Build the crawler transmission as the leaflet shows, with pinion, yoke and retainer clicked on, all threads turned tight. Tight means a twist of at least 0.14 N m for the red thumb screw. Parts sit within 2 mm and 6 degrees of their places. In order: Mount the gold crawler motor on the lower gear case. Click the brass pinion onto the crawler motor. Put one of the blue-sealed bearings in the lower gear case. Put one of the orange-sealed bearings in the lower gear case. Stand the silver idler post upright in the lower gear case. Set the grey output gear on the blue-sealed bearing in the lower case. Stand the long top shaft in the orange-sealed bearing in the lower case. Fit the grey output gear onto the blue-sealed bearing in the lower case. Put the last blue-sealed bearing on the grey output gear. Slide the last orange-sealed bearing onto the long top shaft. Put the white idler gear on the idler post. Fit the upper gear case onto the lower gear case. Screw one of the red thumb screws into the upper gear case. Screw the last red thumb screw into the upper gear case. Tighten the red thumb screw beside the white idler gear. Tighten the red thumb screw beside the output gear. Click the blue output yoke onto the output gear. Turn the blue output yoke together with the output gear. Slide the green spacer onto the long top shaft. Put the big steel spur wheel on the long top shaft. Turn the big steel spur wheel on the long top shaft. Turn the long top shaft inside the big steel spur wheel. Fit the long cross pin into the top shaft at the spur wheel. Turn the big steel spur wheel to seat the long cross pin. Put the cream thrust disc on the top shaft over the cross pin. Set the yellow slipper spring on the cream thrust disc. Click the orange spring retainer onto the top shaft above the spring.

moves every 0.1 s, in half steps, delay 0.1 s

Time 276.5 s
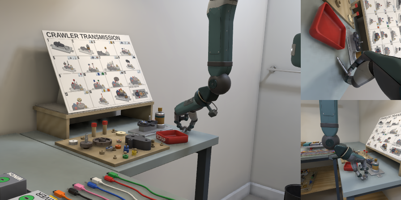C509 R536573573509585551402498521005t516532623i516560625m507544563e562439542

R492502498521484498500
R492502498521484498500
R494502497521484498500
R494502497522486499500
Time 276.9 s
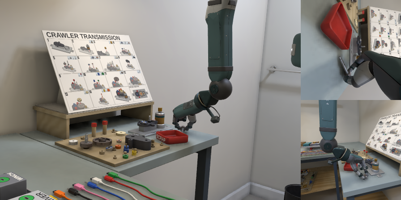C509 R535573573504577564400498508005t516532623i516560625m507544563e560443541

R494504497522486499500
R495504498522488499500
R496502497521490500500
R496502497514492501500
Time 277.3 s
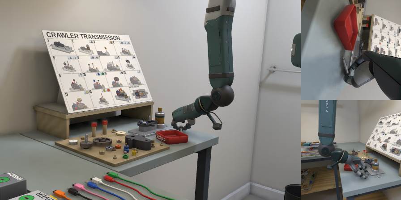C509 R533573573498566575400498499005t516532623i516560625m507544563e558449541

R497502499509496500500
hold
hold
hold
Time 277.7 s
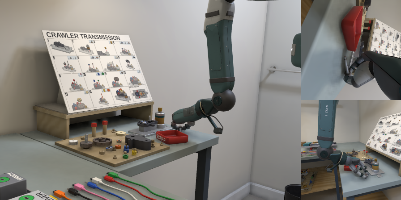C509 R532573573495561579400498496005t516532623i516560625m507544563e558450541

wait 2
R500498500494502501500t501516495i503484494m500501500
R500496500490506503500t501517495i503483494
R501494502484510504500
R501496502480512504500
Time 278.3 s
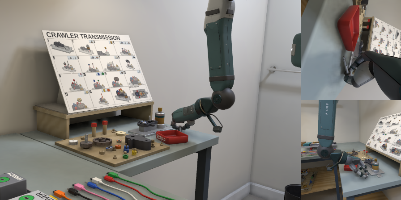C509 R533573573497566575400496500006t515532624i516560625m507545563e558448541

R501494502478514505500
R501494502478514505500
R503494501480514504500
R502494504480514504500
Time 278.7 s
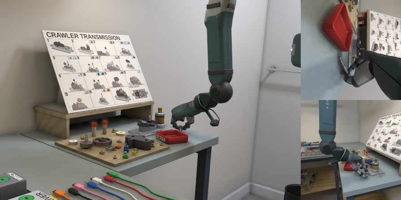C509 R533572573502577564401493510005t515532624i516560625m507545563e560443541

R502494504478516505500
R499494503478516505500
R501496502480516504500
R501494502480516504500
